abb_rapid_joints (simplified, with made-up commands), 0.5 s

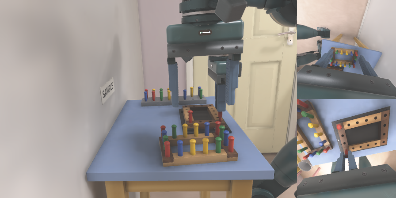R joints 99 18 -111 119 -92 70 -80, 320 -27 807, 0 0 -100, 0 -100 0, 11. L joints 103 46 -102 117 -83 84 -21, 399 168 891, 0 0 -100, 100 0 0, 80. Torso joints 305. Base. Camera 456 524 1001, 9 -95 -29, -99 -7 -7
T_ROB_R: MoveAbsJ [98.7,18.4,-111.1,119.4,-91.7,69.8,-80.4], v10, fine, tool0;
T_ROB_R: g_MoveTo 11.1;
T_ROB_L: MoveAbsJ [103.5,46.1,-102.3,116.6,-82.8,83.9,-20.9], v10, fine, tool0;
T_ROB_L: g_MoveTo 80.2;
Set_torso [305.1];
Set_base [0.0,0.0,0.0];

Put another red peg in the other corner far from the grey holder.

T_ROB_R: MoveAbsJ [97.5,18.1,-112.2,119.0,-93.3,69.2,-80.0], v20, fine, tool0;
T_ROB_R: g_MoveTo 0.1;
T_ROB_L: MoveAbsJ [103.5,46.0,-102.3,116.5,-82.8,84.0,-20.9], v10, fine, tool0;
